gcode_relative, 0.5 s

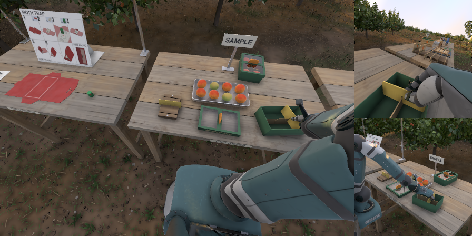R 420 -302 80, 52 5 -85, 24 -97 9, 0, tips 16 38 124, 22 51 126, 4 50 125. Base. Camera 8 185 594, 53 9 -84, 17 -98 0

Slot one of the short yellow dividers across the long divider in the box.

G91 G1 X-2.0 Y-2.0 Z-17.9 A-0.4 B-3.7 C-2.0 S0.0
